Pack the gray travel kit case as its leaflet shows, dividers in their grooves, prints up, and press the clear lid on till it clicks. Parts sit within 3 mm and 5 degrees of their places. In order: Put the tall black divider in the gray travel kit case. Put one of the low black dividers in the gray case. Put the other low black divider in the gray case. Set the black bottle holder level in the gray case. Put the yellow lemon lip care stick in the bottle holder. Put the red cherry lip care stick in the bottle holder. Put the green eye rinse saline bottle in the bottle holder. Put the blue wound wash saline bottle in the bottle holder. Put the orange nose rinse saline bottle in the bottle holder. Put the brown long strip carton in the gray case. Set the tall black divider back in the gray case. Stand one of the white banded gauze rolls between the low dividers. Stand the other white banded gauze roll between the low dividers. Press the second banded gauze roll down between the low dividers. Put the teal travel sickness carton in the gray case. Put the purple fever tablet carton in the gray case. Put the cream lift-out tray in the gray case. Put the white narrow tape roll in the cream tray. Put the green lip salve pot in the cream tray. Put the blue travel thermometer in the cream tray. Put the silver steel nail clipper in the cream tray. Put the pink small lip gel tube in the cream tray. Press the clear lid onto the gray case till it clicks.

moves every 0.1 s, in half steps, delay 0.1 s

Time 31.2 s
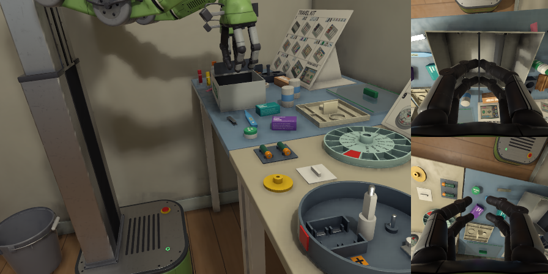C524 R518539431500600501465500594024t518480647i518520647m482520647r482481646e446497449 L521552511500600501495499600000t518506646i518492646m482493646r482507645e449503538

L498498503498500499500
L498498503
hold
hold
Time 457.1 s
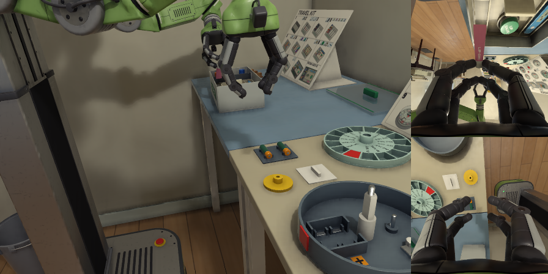C524 R517539379500600500400500494030t519477647i518523647m482523646r482477647e445497397 L508546491503564423600501505008t519511646i518487646m482494645r482504645e434505509

L501542503500498500500
L501544503
L499536502
L497522501
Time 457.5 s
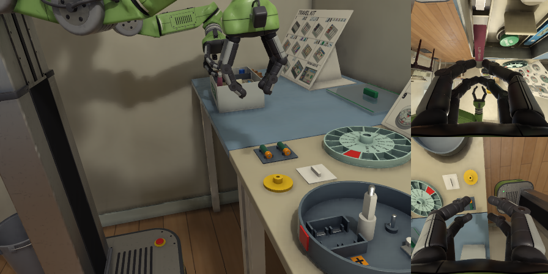C524 R517539379500600500400500494030t519477647i518523647m482523646r482477647e445497397 L508554491504563423600501506008t519511646i518487646m482494645r482504645e435509510

L496510500
L498502499
hold
hold
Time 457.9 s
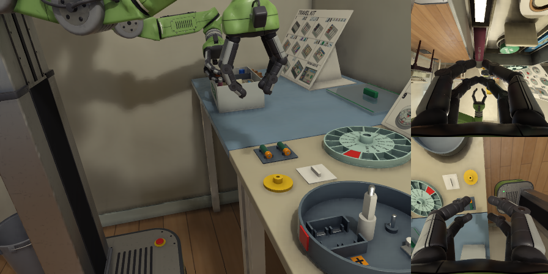C524 R517539379500600500400500494030t519477647i518523647m482523646r482477647e445497397 L508558491504564423600501506008t519511646i518487646m482494645r482504645e435510510

Lt500489495i500517493m500516492r500484492
Lt500496499i500506498m500505498r500494498
Lt500501500i500499500m500499500r500501500
Lt500501500i500499500m500499500
Lt500502500i500498500m500499500r500502500
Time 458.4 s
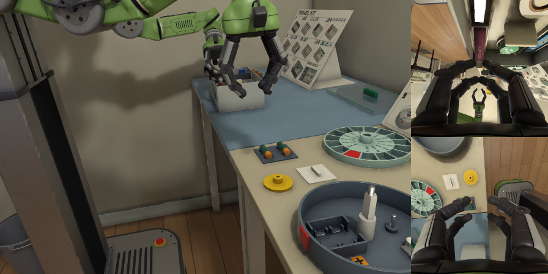C524 R517539379500600500400500494030t519477647i518523647m482523646r482477647e445497397 L508558491504564423600501506011t519512647i518486646m482492646r482506646e435510510

Li500498500m500498500r500502500
Lt500505500i500495500m500494500r500506500
Lt500504500i500496500m500492500r500509500
Li500498500r500509500
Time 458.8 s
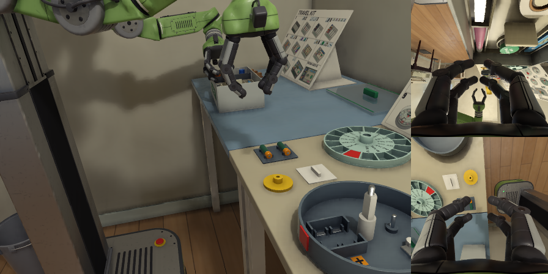C524 R517539379500600500400500494030t519477647i518523647m482523646r482477647e445497397 L508558491504564423600501506018t519516647i518482646m482489646r482509646e435510510

Li500501501
Lr500503501
Li500502500m500499501
hold
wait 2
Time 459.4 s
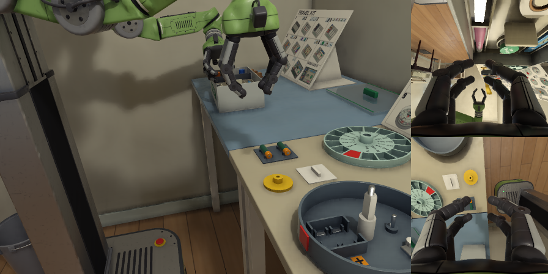C524 R517539379500600500400500494030t519477647i518523647m482523646r482477647e445497397 L508558491504564423600501506019t519517647i518482647m482483647r482517647e435510510

hold
L497496501
L497486501
L498474499
L498464496504500500500
L497464493513500501500
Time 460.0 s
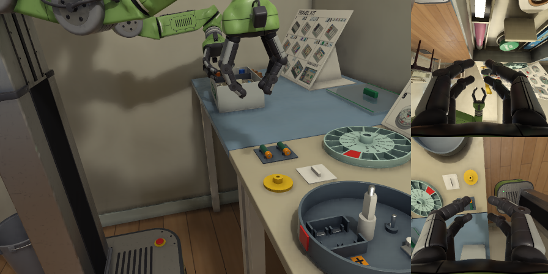C524 R517539379500600500400500494030t519477647i518523647m482523646r482477647e445497397 L508555491504564423600501506019t519517647i518483647m482483647r482517647e434509509

L499476490522500502500
L499488490529500502500
L499494490532500501500
L499494490535502501500
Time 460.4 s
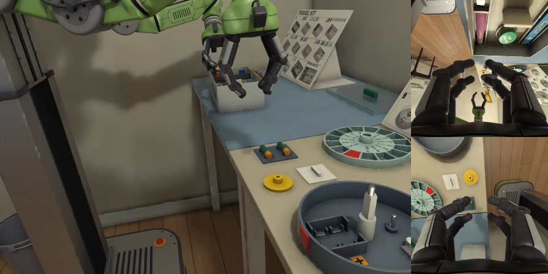C524 R517539379500600500400500494030t519477647i518523647m482523646r482477647e445497397 L508550490504575434600501507019t519517647i518483647m482483647r482517647e433507507

L498498489534502503500
L499498490534500503500
L498498489535500501500
L499498487535500501500
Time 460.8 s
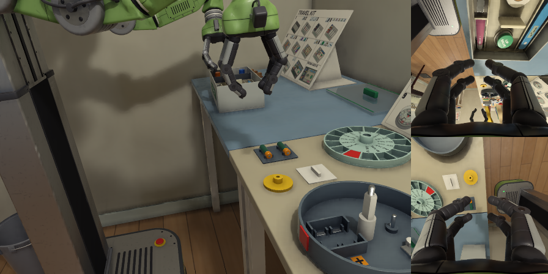C524 R517539379500600500400500494030t519477647i518523647m482523646r482477647e445497397 L508550488502589455600501506019t519517647i518483647m482483647r482517647e432506503

L499498487534500503500
L499498490532500501500
L498498492523500501500
L499498494514500500500
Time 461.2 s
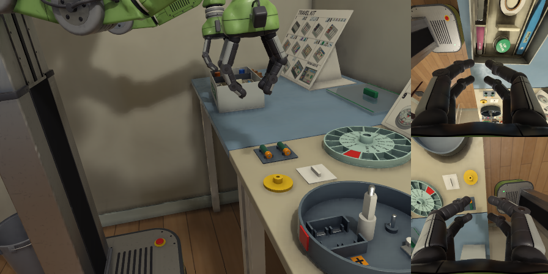C524 R517539379500600500400500494030t519477647i518523647m482523646r482477647e445497397 L508550486501598479600501507019t519517647i518483647m482483647r482517647e432506500

L498498499507500500500
hold
hold
L497500501
hold
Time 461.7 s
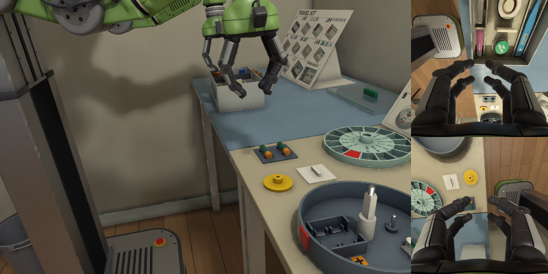C524 R517539379500600500400500494030t519477647i518523647m482523646r482477647e445497397 L508550486501599486600500507019t519517647i518483647m482483647r482517647e433505499

hold
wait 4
R519510522t500502499i500498499m500498499r500502499 L492492528503498499500
R542524543500498500500t500508498i500490497m500491498r500510497 L485486557504494500500
R557532560t500502500i500497500m500498500r500502500 L481482578506490502500
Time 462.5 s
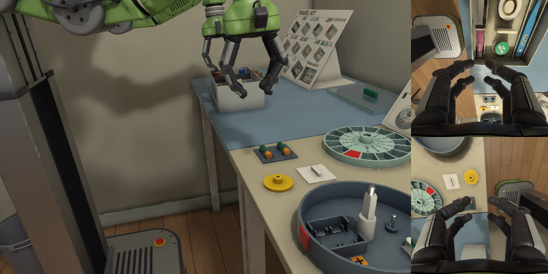C524 R518540380500600500400500494029t519477647i518523647m482523646r482477646e446498397 L508550488501599487600500507019t519517647i518483647m482483647r482517647e432505499

R563534568501498498500t500507498i500490497m500490497r500510497 L479480589509490501500
R567536571501496498500t500497501i500504502m500503502r500496502 L479478593509490501500
R568536572 L478478595509488501500
R568536572499498497500i500506502m500505502r500494502 L478478595509488501500
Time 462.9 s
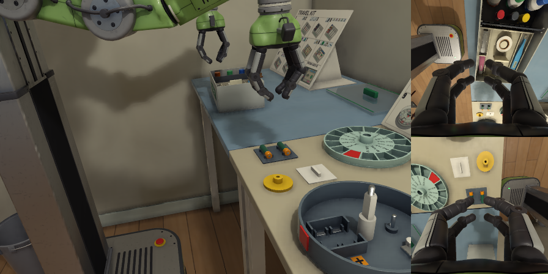C524 R532548394499600500400499492016t519483645i518515645m482516645r482485645e457502400 L504545506501600492599500515019t519517647i518483647m482483647r482517647e429504502

R567536571499498497500 L479478593509490501500e500480514
R569536570500496496500m500501500e534500514 L479480589508490503500e505482515
R568536569 L481482578508490503500
R564534567501498498500 L485484557506492502500
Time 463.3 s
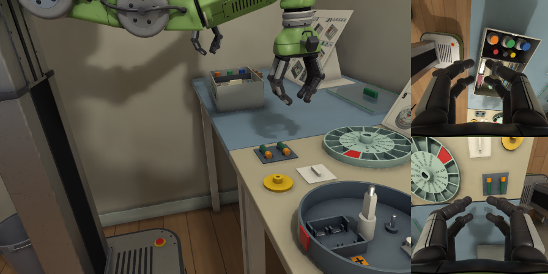C524 R547556409499600499401499489026t519479647i518521647m482521647r482479647e471502405 L499541526501600497597500523019t519517647i518483647m482483647r482517647e428500505

R559530561 L489490536
R542522546502498497500 L494496517503498502500
R527512529
R511504512
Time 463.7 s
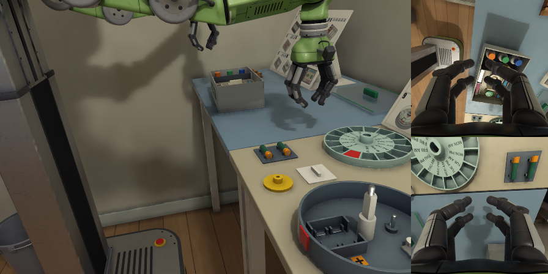C524 R559563422499600499401498488026t519479647i518521647m482521647r482479647e483497411 L497539536500600500596500527019t519517647i518483647m482483647r482517647e429499507

hold
hold
hold
hold
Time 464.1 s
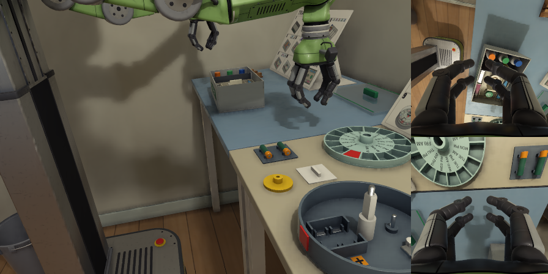C524 R561564424500600500401500488026t519479647i518521647m482521647r482479647e485497412 L497539536499600500596500527019t519517647i518483647m482483647r482517647e429499507

hold
R499498497 L499498497
L499498497
hold
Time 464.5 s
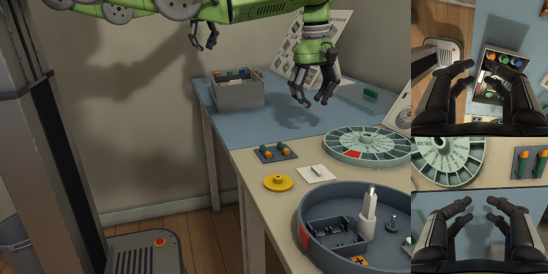C524 R561564424500600500401500488026t519479647i518521647m482521647r482479647e485497411 L497539536499600500596500527019t519517647i518483647m482483647r482517647e429499507

hold
R498500499 B501501500
B507504500
B515509500
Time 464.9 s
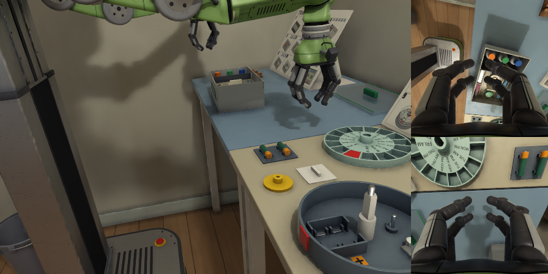C524 R561564424500600500401500488026t519479647i518521647m482521647r482479647e485497412 L498539536500600501596500527019t519517647i518483647m482483647r482517647e429499507

B524514500
B531519500
L506504506498500499500 B538523500
B543526500
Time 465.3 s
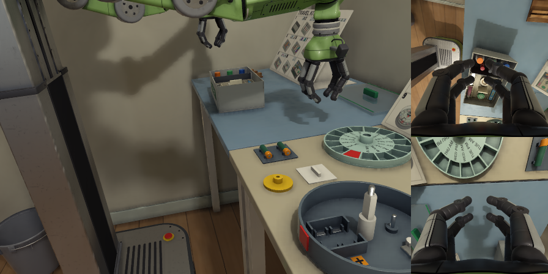C524 R572564431500600500401500488026t519479647i518521647m482521647r482479647e494497418 L508539543500600501596500527019t519517647i518483647m482483647r482517647e438499514

B547528500
B550530500
L496498500 B553531500
L497500501 B552531500
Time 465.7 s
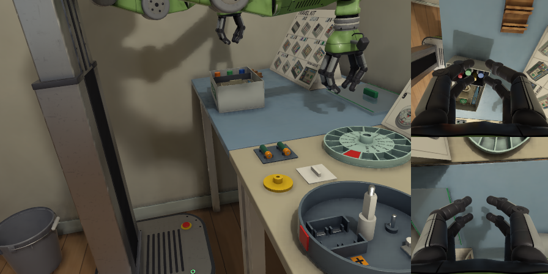C524 R591564447500600500401500488026t519479647i518521647m482521647r482479647e512497433 L527539559500600500596500527019t519517647i518483647m482483647r482517647e456499529

B551531500
B549530500
B546527500
B542524500
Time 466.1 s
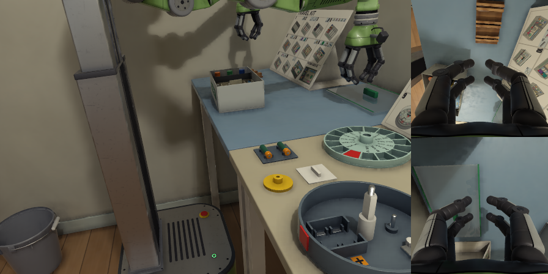C524 R611564463500600500401500488026t519479647i518521647m482521647r482479647e532497449 L547539575500600500596500527019t519517647i518483647m482483647r482517647e476500545

B535521500
B528517500
B521513500
B514508500
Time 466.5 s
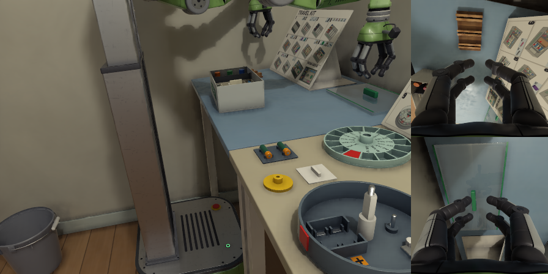C524 R624565473500600500401500488026t519479647i518521647m482521647r482479647e546497461 L560540585500600500596500527019t519517647i518483647m482483647r482517647e490500556

hold
hold
hold
B500500500
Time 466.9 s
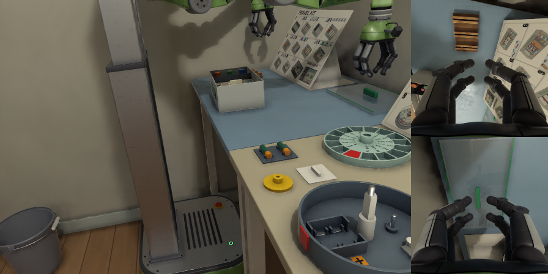C524 R626564475500600500401500488026t519479647i518521647m482521647r482479647e549497463 L562539587500600500596500527019t519517647i518483647m482483647r482517647e494499559

hold
hold
hold
hold
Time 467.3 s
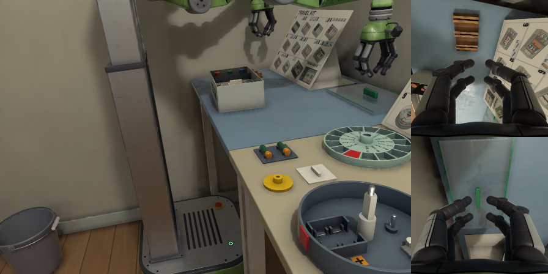C524 R626564475500600500401500488026t519479647i518521647m482521647r482479647e550497463 L563539587500600500596500527019t519517647i518483647m482483647r482517647e494500559

hold
hold
hold
R499524502
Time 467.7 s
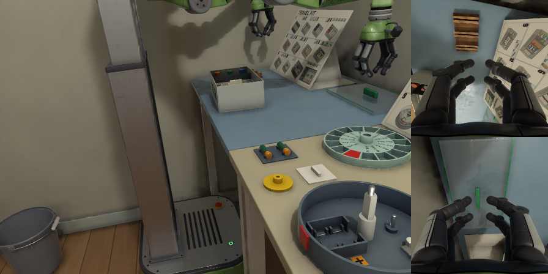C524 R626564475500600500401500488026t519479647i518521647m482521647r482479647e550497463 L562539587500600500596500527019t519517647i518483647m482483647r482517647e494500559

R500550504
R500562504
R501556503
R499546502
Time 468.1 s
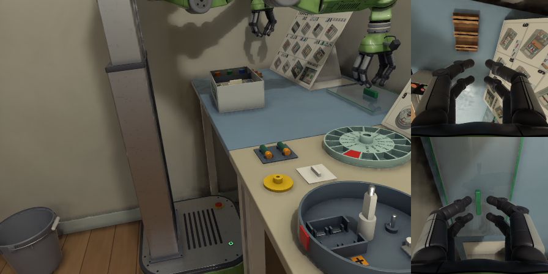C524 R627573476499600500401499488026t519479647i518521647m482521647r482479647e551498464 L563539587500600500596500527019t519517647i518483647m482483647r482517647e494500559

R497534501
R496516500
R496504500
hold
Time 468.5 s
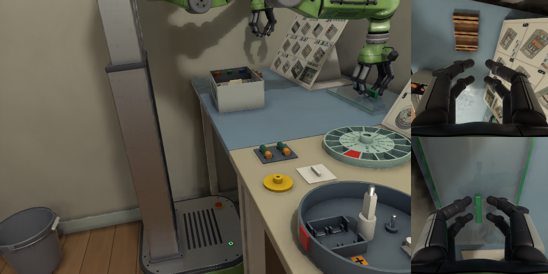C524 R627581476500600500401500488026t519479647i518521647m482521647r482479647e553499464 L562539587500600500596500527019t519517647i518483647m482483647r482517647e494500559

hold
Rt500503500i500497500m500497500r500503500
Rt500505500i500495500m500495500r500505500
Ri500495500m500495500r500505500
Rt500505500i500495500m500495500r500505500
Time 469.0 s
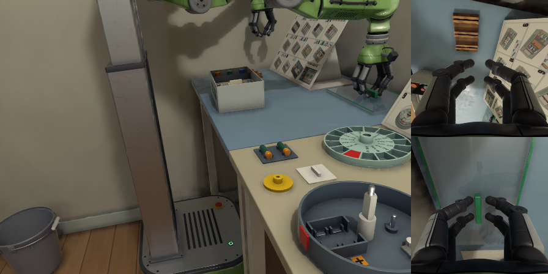C524 R627581476500600500401500488021t519482647i518519647m482519647r482481647e552499464 L562539587500600500596500527019t519517647i518483647m482483647r482517647e494500559

Rt500505500i500495500m500495500r500505500
Rt500502500i500495500m500495500r500505500
Rt500499500i500495500m500495500r500505500
Ri500494500m500497500r500501500
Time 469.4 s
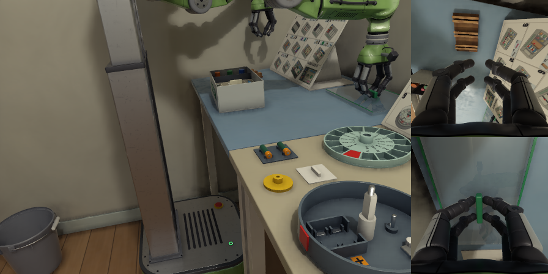C524 R627581476500600500401500488011t519486647i518512647m482513647r482487647e552499464 L562539587500600500596500527019t519517647i518483647m482483647r482517647e494500559

Rt500509497i500488495m500488495r500512495
Rt500518493i500477488m500477488r500524488
Rt500524488i500469480m500469481r500533480
Ri500470481r500532481
Rr500531482
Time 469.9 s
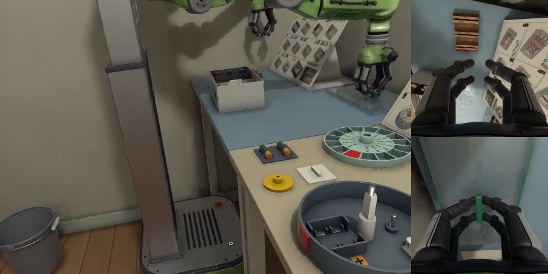C524 R627581476500600500401500488006t519488646i518510647m482510646r482488646e552499464 L562539587500600500596500527019t519517647i518483647m482483647r482517647e494500559

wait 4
R498496499
hold
R497496501
R497496501
hold
R497494498
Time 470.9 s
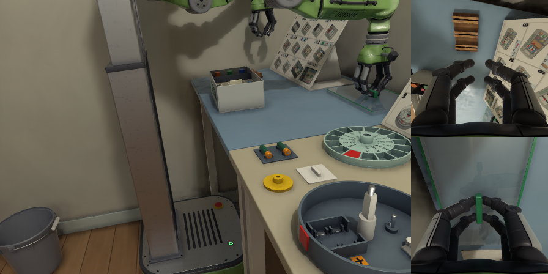C524 R627581476500600500401500488005t519488646i518510646m482510646r482488646e552499464 L562539587500600500596500527019t519517647i518483647m482483647r482517647e494500559

R490478496
R480460494
R454450490
R429448486
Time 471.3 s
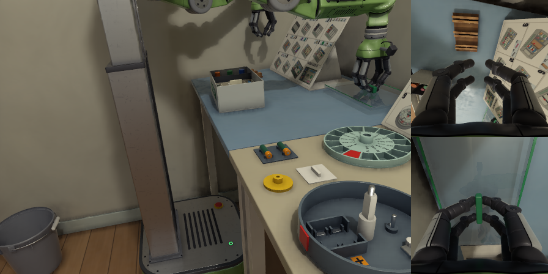C524 R624575476500600500401501488005t519488646i518510646m482510646r482488646e549501463 L563539587500600500596500527019t519517647i518483647m482483647r482517647e494500559

R414446483501502503500
R411446484
R411448487
R409452490500500504500
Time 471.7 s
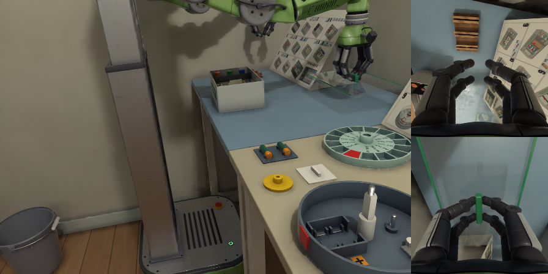C524 R606564472501600501401501489005t519488646i518510646m482510646r482488646e531507460 L562539587500600500596500527019t519517647i518483647m482483647r482517647e494499559

R405456497
R404462503500502504500
R401466511
R400470515501502506500
